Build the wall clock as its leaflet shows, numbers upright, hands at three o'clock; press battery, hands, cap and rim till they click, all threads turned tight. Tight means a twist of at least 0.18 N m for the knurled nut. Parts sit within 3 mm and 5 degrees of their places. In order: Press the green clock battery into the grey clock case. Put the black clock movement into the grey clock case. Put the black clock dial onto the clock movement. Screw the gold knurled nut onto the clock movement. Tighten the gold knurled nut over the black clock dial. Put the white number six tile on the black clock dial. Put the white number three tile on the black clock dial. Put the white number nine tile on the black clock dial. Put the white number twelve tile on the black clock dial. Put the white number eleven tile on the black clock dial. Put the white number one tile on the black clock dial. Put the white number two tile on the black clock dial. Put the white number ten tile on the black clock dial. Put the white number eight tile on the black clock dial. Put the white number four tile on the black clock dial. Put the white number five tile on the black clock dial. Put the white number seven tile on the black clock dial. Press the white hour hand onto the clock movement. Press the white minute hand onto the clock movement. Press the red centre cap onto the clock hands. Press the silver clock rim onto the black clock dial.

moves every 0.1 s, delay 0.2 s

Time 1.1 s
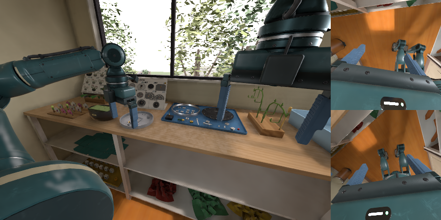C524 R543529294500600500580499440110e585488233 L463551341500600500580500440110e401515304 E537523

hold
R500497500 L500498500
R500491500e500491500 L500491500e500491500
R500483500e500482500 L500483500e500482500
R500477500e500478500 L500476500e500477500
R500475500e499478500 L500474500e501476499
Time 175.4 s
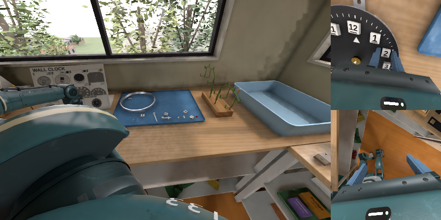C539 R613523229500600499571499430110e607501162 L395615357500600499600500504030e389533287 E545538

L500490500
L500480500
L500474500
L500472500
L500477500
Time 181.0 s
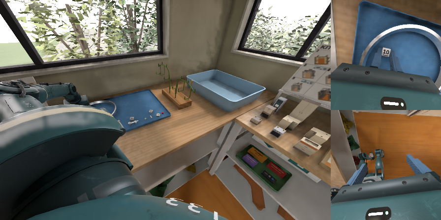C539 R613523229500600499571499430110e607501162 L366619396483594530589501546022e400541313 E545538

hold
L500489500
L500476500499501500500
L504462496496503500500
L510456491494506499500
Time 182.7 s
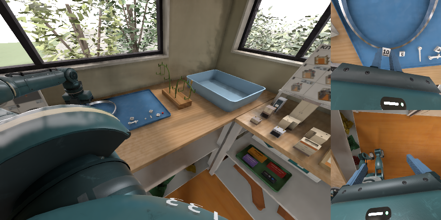C539 R613523229500600499571499430110e607501162 L395600368499600499600501510021e391531294 E545538

B501499503
B503497512
B507493525
B511490538
L501500500 B515487549
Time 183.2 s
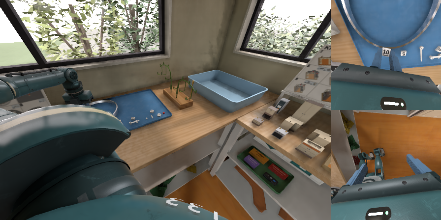C539 R613523229500600499571499430110e606501161 L395600368499600499600501510021e392531295 E545538

B518485559
B520483566
B522482572
B522481575
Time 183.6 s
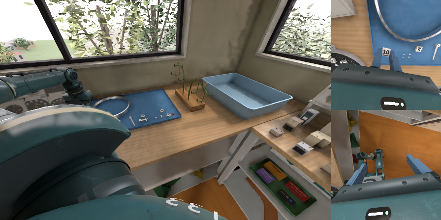C539 R613523229500600499571499430110e604501159 L395601368499600499600501510021e392531297 E545538

B522481575
B522482575
B521483570
B520484564
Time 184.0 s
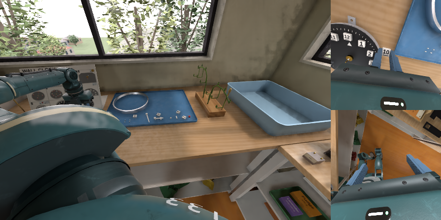C539 R613523229500600499571499430110e604501159 L395600368499600499600501510021e392531297 E545538

B517486555
B513488546
B509491534
B506494521
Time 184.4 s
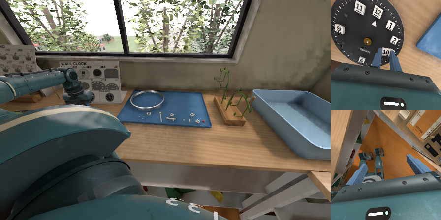C539 R613523229500600499571499430110e605501160 L395600368499600499600501510021e391531296 E545538

B503498509
hold
hold
hold
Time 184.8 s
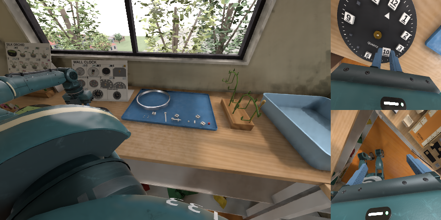C539 R613523229500600499571499430110e607501162 L395600368499600499600501510021e391531294 E545538

hold
hold
hold
L492498507503503500500
L482496515507507499500
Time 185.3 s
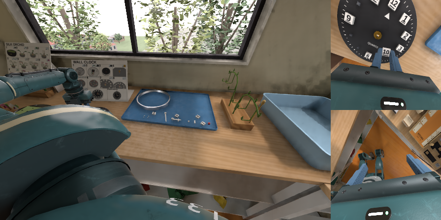C539 R613523229500600499571499430110e607501162 L395601368499600499600501510021e391531294 E545538

L470497523511510498500
L461499530514511499500
L457502534516512500500
L457506534516513500500
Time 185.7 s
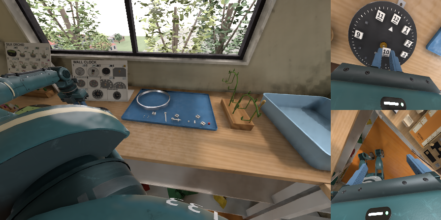C539 R613523229500600499571499430110e607501162 L385599376502599511600498499021e391533295 E545538

L469516525513510501500
L482526515510507501500
L492525507506504501500
L498517502
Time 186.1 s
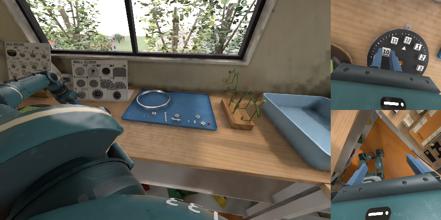C539 R613523229500600499571499430110e607501161 L370604388506595530598500482021e393540301 E545538

L501509500
hold
hold
hold
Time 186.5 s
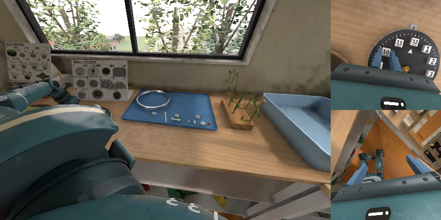C539 R613523229500600499571499430110e607501162 L369611389506594533598501479021e393544302 E545538

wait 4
L499501500
L499503499500501500500
L500504500
L500505500
L500506500
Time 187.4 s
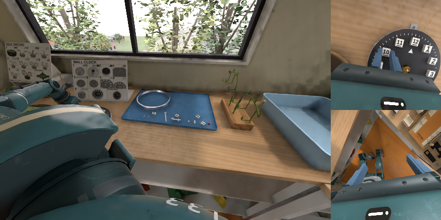C539 R613523229500600499571499430110e607501162 L369612388506594533598501479021e394544302 E545538

L500506499
L500506500
L500504500
L500500500
